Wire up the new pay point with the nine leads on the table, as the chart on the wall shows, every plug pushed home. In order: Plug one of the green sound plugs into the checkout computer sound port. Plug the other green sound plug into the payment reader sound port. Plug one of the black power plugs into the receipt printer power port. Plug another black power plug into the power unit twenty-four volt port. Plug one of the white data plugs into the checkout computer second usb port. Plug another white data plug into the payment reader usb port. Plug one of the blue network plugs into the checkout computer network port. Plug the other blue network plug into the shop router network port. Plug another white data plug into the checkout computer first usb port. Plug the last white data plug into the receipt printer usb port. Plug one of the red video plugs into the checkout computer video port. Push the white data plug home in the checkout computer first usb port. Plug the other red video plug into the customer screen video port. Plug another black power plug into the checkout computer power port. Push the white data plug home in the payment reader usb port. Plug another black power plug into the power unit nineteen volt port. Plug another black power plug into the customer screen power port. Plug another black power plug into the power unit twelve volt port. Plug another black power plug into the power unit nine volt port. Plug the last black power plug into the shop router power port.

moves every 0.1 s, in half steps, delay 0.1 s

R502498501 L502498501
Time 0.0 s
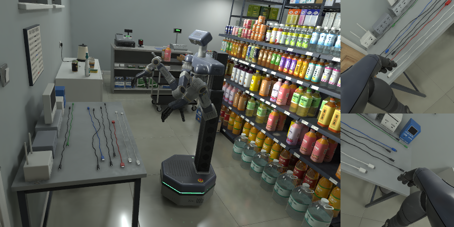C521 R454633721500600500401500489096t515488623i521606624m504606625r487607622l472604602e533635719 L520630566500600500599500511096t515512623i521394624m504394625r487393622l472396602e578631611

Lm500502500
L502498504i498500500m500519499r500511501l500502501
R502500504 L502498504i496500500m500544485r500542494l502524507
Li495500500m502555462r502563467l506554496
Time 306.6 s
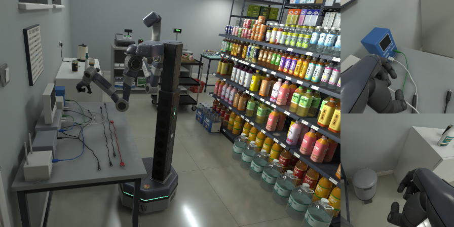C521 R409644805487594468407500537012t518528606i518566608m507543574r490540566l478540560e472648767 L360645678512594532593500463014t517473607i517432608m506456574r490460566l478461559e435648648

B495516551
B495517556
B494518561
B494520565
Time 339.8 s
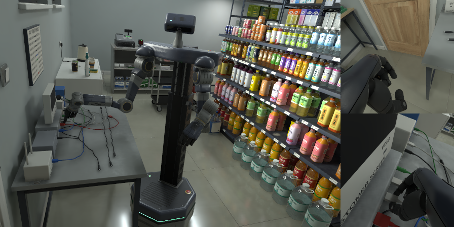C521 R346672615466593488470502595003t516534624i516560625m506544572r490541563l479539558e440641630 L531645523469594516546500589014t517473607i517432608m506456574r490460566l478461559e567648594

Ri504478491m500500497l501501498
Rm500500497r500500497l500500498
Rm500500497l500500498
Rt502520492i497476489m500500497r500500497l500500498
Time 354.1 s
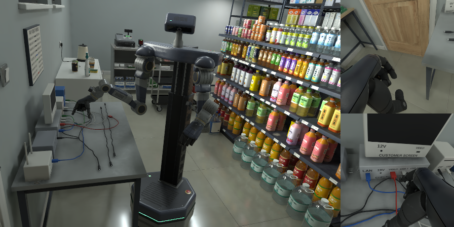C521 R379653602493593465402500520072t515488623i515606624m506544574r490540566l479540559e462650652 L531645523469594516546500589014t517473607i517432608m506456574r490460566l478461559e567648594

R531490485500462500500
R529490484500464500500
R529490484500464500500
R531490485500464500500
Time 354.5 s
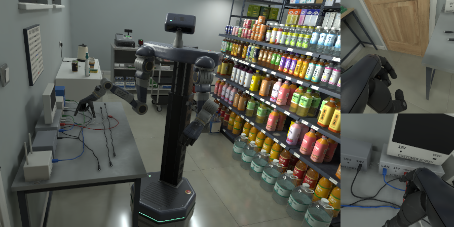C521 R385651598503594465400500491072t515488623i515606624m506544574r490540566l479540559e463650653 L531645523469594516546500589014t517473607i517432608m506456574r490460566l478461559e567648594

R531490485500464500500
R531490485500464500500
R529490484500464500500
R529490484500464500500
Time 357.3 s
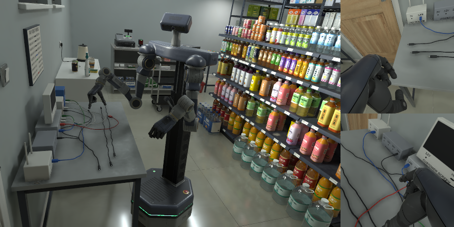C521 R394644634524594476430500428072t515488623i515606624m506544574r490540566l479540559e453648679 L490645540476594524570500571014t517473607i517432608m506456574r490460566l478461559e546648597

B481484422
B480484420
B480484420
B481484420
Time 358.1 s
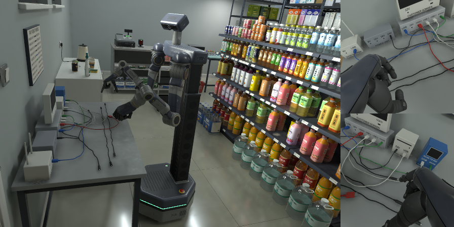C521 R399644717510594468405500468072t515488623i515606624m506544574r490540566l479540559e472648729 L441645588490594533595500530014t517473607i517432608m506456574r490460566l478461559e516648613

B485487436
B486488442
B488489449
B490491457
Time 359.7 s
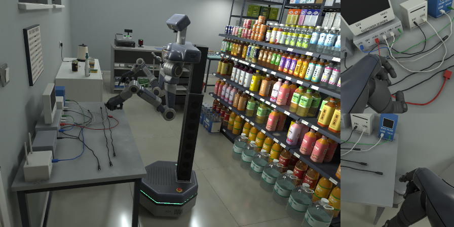C521 R419644758501594466400500495072t515488623i515606624m506544574r490540566l479540559e493648751 L421655638489594533595500532017t517476607i517431608m506456574r490460566l478461559e516650640

L485540556500466500500
L486538557502468501500
L486538557500468503500
L486538557499468502500
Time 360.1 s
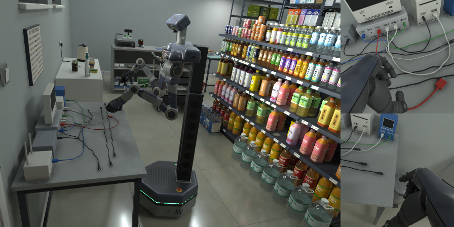C521 R419644758501594466400500495072t515488623i515606624m506544574r490540566l479540559e492648751 L417664650481594530584500555017t517476607i517431608m506456574r490460566l478461559e520650642

L486538557500466500500
L486540557502466501500
L486540557502466501500
L487536552502470501500
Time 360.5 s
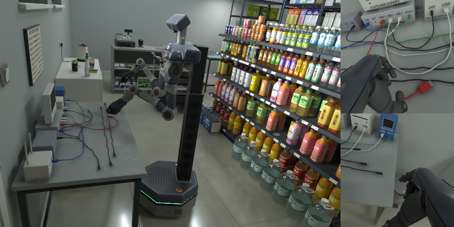C521 R419644758501594466400500495072t515488623i515606624m506544574r490540566l479540559e492648751 L414673663474593524568500574017t517476607i517431608m506456574r490460566l478461559e513650638

L492520531502480501500
hold
hold
hold
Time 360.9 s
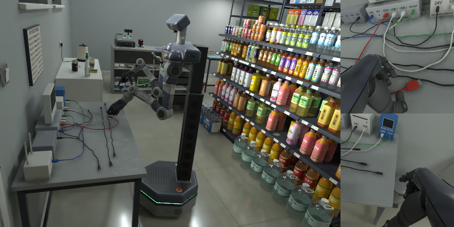C521 R419644758501594466400500495072t515488623i515606624m506544574r490540566l479540559e493648751 L412675667471593522561500579017t517476607i517431608m506456574r490460566l478461559e508650637

hold
L486518512t500499500i500501500
L475536524498502499500t500496499i500503499m500500499r500500499
L480540520t500499500i500501500m499500500r500500501
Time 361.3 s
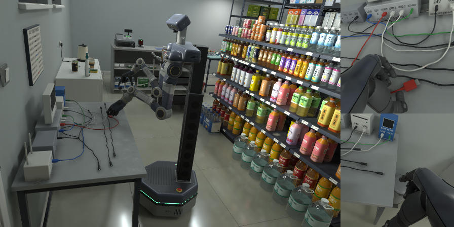C521 R419644758501594466400500495072t515488623i515606624m506544574r490540566l479540559e493648751 L409680670472594522561500579016t517475607i517432608m506456574r490460566l478461559e504649636

L492536511
L499528504t500501500m500500501r500500501
L502520501
L503516500
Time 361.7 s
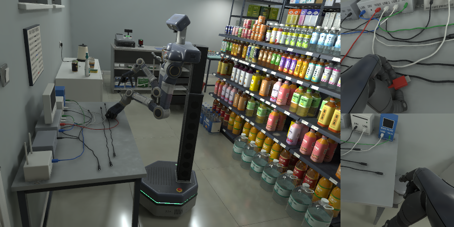C521 R419644758501594466400499495072t515488623i515606624m506544574r490540566l479540559e493648751 L408685671471593522562501579015t517474605i517432607m506456574r490460567l478461559e503649636

L503516500t500496501i500504500
hold
Li500504501
Li500504501
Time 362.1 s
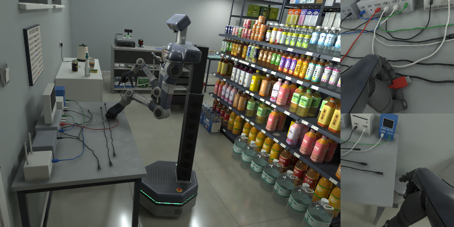C521 R419644758501594466400500495072t515488623i515606624m506544574r490540566l479540559e493648751 L408685671471593522562501579011t518472605i517434607m506456575r490460567l478461559e503649636

Li500504501
Lt499501501
Lt499503501i501504501
Li501504501
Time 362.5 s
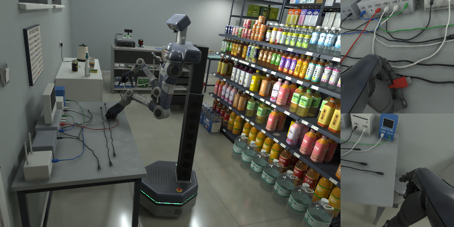C521 R419644758501594466400500495072t515488623i515606624m506544574r490540566l479540559e492648751 L408685671471593521561501579010t518472605i518436607m506456574r490460567l478461559e503649636

Li500504500
Li500504500
Li500504500
hold
Lt499501501i500500501
Lt500493499i501506497m500500498r500500498l500499499
Lt500486495i502513493m500500497r500500497l501500497
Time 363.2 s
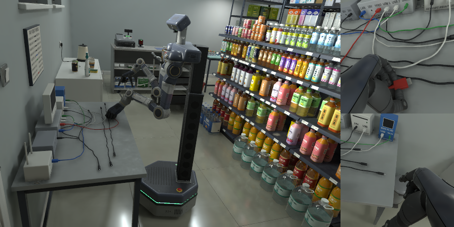C521 R419644758501594466400500495072t515488623i515606624m506544574r490540566l479540559e492648751 L407685671471593521561501579009t518473605i518439607m506456574r490460566l478461559e503649636

Lt501481493i503518490m500500497r500500497l501499497
L504510501t501482492m500500497r500500497
L506498499t501482491i504519489m500500497r500500497l501499498
L504476501t501481491i503520489m500500497r500500497l500500498
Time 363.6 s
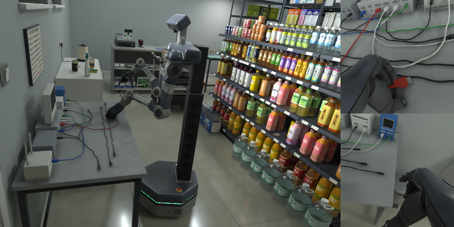C521 R419644758501594466400500495072t515488623i515606624m506544574r490540566l479540559e492648751 L408685671471593521562501579007t519470606i519439608m506456571r490460563l479460556e503649636

L502446501t501481490i503521488m500500497r500500497l500500498e480496493
L502424501t500484492i503517490m500500497r500500497l500500498e470492491
L504416498t499488494i502514492m500500497l500499498e466490493
L503434500t499490495i502512493m500500497r500499497l500499498
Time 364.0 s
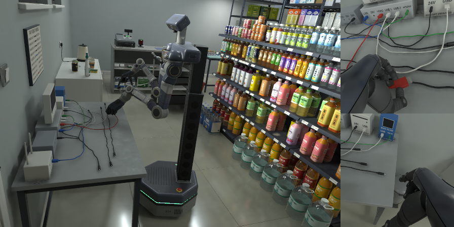C521 R419644758502594466400500495072t515488623i515606624m506544574r490540566l479540559e493648751 L408672671472594522562500579007t519470607i518439609m506456567r490460559l479460553e498648635

L501470498t500488494i503514492m500500497l500499498
Lt500489494i503513493
Lt499491495i502511494m500499498r500499499l500499499
Lt500491495
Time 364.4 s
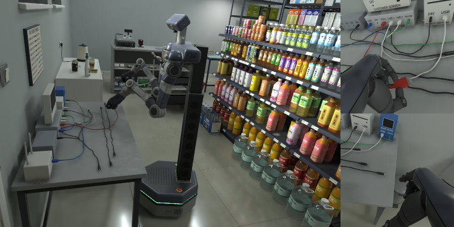C521 R419644758502594466400500495072t515488623i515606624m506544574r490540566l479540559e493648751 L408666671472594522562500579006t519469607i519439609m506456563r490459557l478459551e496648634

L503498500r499499499
Lr499498499
B501500499
B507500500
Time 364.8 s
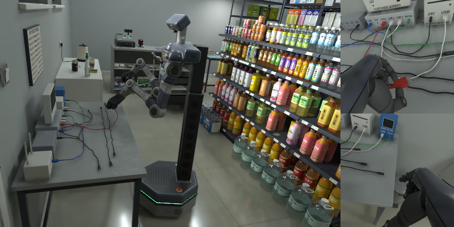C521 R419644758501594466400500495072t515488623i515606624m506544574r490540566l479540559e493648751 L408666671472594522562500579007t519469607i518439609m506455562r490457556l478458551e495648634

B518500500
B530500500
L493504500501500498500 B540500501
B547500501
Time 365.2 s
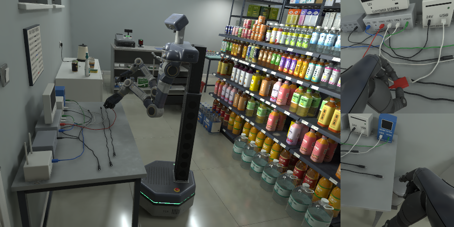C521 R410644758501594466400499495072t515488623i515606624m506544574r490540566l479540559e481648751 L399666671472593522562500579007t519469607i518439609m506455562r490457556l478458551e484647634

B552501501
B553501501
B551500501
B546500500
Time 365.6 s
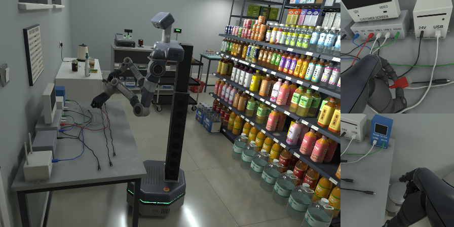C521 R386644756502594466400500494072t515488623i515606624m506544574r490540566l479540559e458648749 L376666669472594522561500579007t519469607i518439609m506455562r490457556l478458551e461647633

B539500500
L506498499 B530500500
B519500501
hold
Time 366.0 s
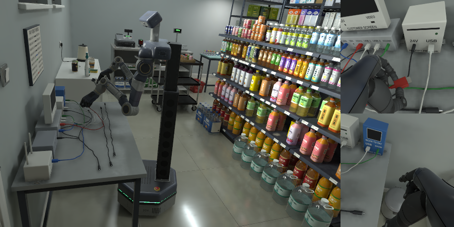C521 R370644756502594466400500494072t515488623i515606624m506544574r490540566l479540559e444648749 L360667669473594522561500579007t519469607i518439609m506455562r490457556l478458551e448648632

hold
hold
hold
hold
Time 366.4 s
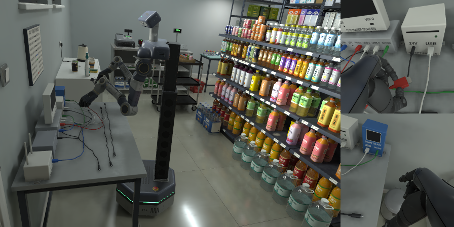C521 R371644755501594466400499494072t515488623i515606624m506544574r490540566l479540559e444648749 L361666668472593522561500579007t519469607i518439609m506455562r490457556l478458551e448648632

hold
hold
hold
hold
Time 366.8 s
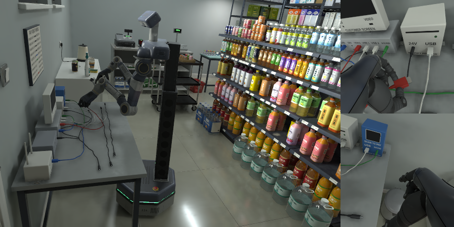C521 R370644755502594466400500494072t515488623i515606624m506544574r490540566l479540559e444648749 L359666668472594522561500579007t519469607i518439609m506455562r490457556l478458551e447648632

hold
hold
L498488476500486500500
L496476455500472500500
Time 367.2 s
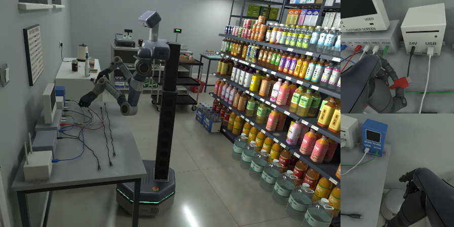C521 R370644755502594466400500494072t515488623i515606624m506544574r490540566l479540559e444648749 L360666668472594522560500580007t519469607i518439609m506455562r490457556l478458551e447647632

L494470447499466502500
L493470445499466502500
L494472447500466500500
L493474448500466500500
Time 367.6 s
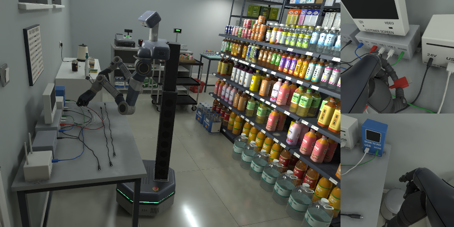C521 R370644755502594466400500494072t515488623i515606624m506544574r490540566l479540559e444648749 L358660656467593514538500592007t519469607i518439609m506455562r490457556l478458551e441646631

L493474448499466502500
L493472448497466500500
L493470448498466499500
L493472448500466500500
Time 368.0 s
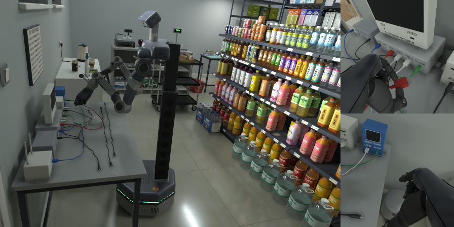C521 R370644755502594466400500494072t515488623i515606624m506544574r490540566l479540559e444648749 L356654644464593504513501599007t519469607i518439609m506455562r490457556l478458551e435643631

L491474447499466502500
L490474449499466502500e472486515
L492486457499466502500e480492538
L491502471500466500500e482494546
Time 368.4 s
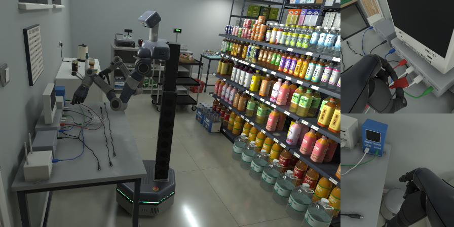C521 R370644755502594466400500494072t515488623i515606624m506544574r490540566l479540559e444648748 L353649632464593494487501599007t519469607i518439609m506455562r490457556l478458551e429640635

L487518483498466499500t499490495i502512493e479490539
L486526492497468500500t499491496i502511494e479486529
L492520497499480502500
hold
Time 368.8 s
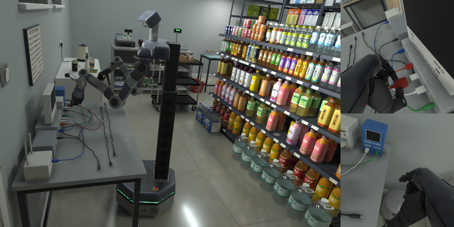C521 R370644755502594466400500494072t515488623i515606624m506544574r490540566l479540559e444648748 L350653629467593485464502593007t519469607i518439609m506455562r490457556l478458551e425638641

hold
hold
L478504489499504502500
L457508481499506502500
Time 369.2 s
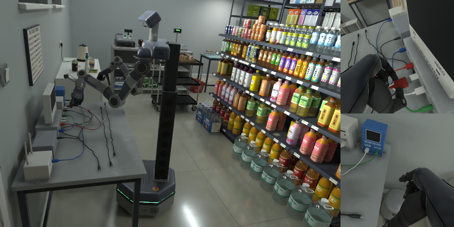C521 R370644755502594466400500494072t515488623i515606624m506544574r490540566l479540559e444648748 L350653629466593485463502593007t519469607i518439609m506455562r490457556l478458551e425638641

L452508481499506502500
L458506482t500489494i503513492
L468502487499502502500t500487493i503515491
L477498491t500488494i503514492
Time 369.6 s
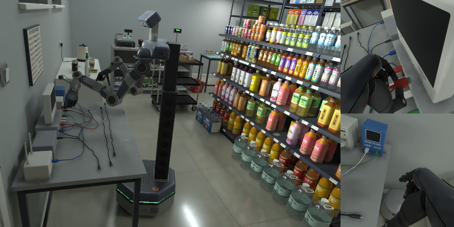C521 R370644755502594466400500494072t515488623i515606624m506544574r490540566l479540559e444648748 L339655625465593485466503594007t519469607i518439609m506455562r490457556l478458551e420634640

L489498495t500492495i502511493
hold
hold
Lt500492496i501511494
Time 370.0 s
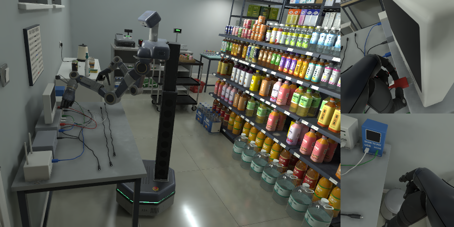C521 R370644755502594466400500494072t515488623i515606624m506544574r490540566l479540559e444648748 L337655624465592485467503594007t519469607i519439609m506455562r490457556l478458551e418633640

hold
hold
hold
hold
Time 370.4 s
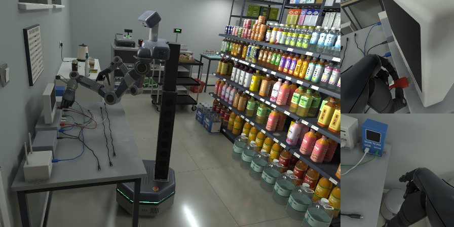C521 R370644755502594466400500494072t515488623i515606624m506544574r490540566l479540559e444648748 L337655624465592485467503594007t519469607i519439609m506455562r490457556l478458551e418633640

L500498500504496498500
L500498500507492497500
L498498499504494498500
L497498498
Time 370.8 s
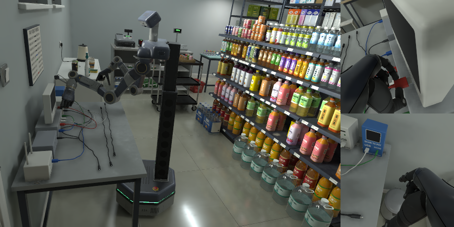C521 R370644755502594466400500494072t515488623i515606624m506544574r490540566l479540559e444648748 L337655624467593486463501593007t518469607i519439609m506455562r490457556l478458551e417631641

L497498498
L497500498
L497498498
L495498496
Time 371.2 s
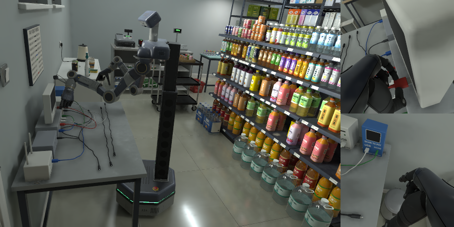C521 R370644755502594466400500494072t515488623i515606624m506544574r490540566l479540559e444648748 L336655624467593486463501593007t518469607i519439609m506455562r490457556l478458551e416631641

L492498497t502490495i501513493
L491498496t502488494i501515492
Lt503486492i503516490
Lt503484491i504518489
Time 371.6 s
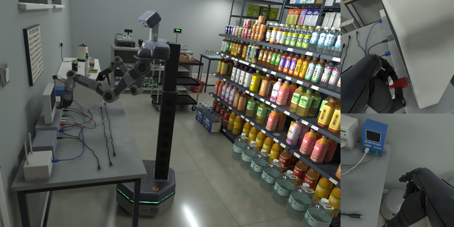C521 R370644755502594466400500494072t515488623i515606624m506544574r490540566l479540559e444648748 L335655624467593486463501593007t518469607i518439609m506455562r490457556l478458551e415630641

Lt503482490i504520488
Lt504481489i505520487
Lt504478487i505523485
L492500497t504476485i505524483
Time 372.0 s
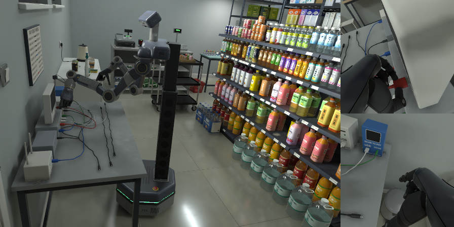C521 R370644755502594466400500494072t515488623i515606624m506544574r490540566l479540559e444648748 L335655624467593486463501593007t518469607i518439609m506455562r490457556l478458551e415630641

L491498496i506525482
L488498496
L485498494
L484496496
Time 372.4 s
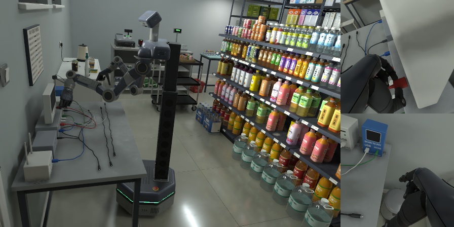C521 R371644755501594466400499494072t515488623i515606624m506544574r490540566l479540559e444648748 L334655624467593486463501593006t517469607i518439609m506455562r490457556l478458551e414629641

L484496496
L486498495
L485496494
hold
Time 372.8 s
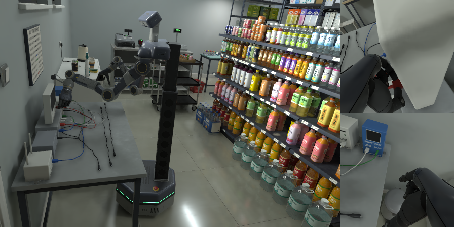C521 R371644755501594466400499494072t515488623i515606624m506544574r490540566l479540559e444648748 L333655623467594486463501593006t516468606i518439609m506455562r490457556l478458551e413628641

Lt505477485
hold
hold
L497498498
L506498499
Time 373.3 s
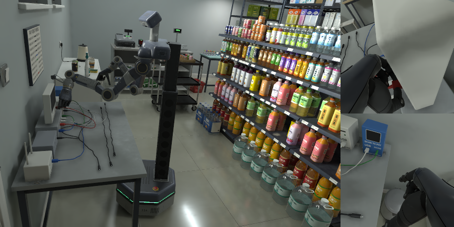C521 R370644755502594466400499494072t515488623i515606624m506544574r490540566l479540559e444648748 L333655623467593486463501593006t515468607i518439609m506455562r490457556l478458551e413628641

L508500499
L510500500
hold
hold
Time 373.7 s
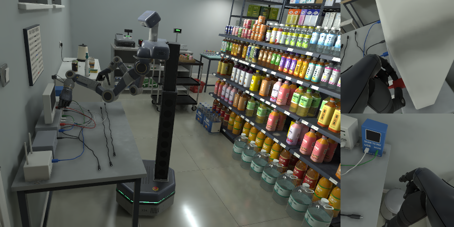C521 R370644755502594466400500494072t515488623i515606624m506544574r490540566l479540559e444648748 L333655623466593486463501593006t517468607i518439609m506455562r490457556l478458551e414630641

hold
hold
hold
hold
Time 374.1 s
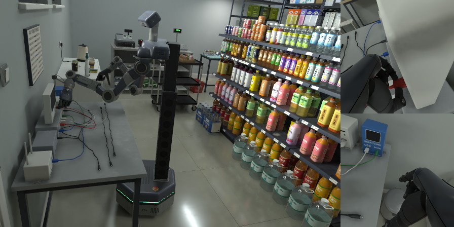C521 R370644755502594466400500494072t515488623i515606624m506544574r490540566l479540559e444648748 L333655623467593486463501593006t518469607i518439609m506455562r490457556l478458551e415630641

hold
Lt502476483
Lt502477484i506524482
L500500497t501478486i505523484
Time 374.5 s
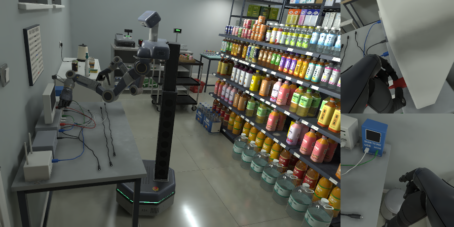C521 R370644755502594466400500494072t515488623i515606624m506544574r490540566l479540559e444648748 L333655623467593486463501593006t518469607i518439609m506455562r490457556l478458551e415630641

L496500495t501485492i503516490
Lt501496498i501505498
Lt501501500i499499500
Lt501503500i498498500
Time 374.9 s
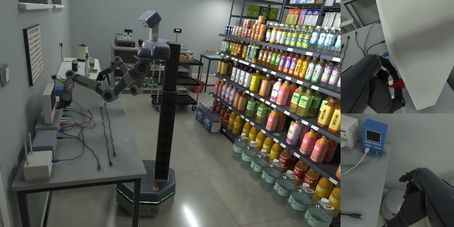C521 R370644755502594466400500494072t515488623i515606624m506544574r490540566l479540559e444648748 L333655623467593486463501593007t516469607i518438610m506455562r490457556l478458551e414629641

Lt501504500i499497499
Lt501506500i500494499m500500501r500501501l500500501
Lt500507500i499493499m500501505r500502504l500502504
Lt500502499i499496499m500501506r500501503l500501503
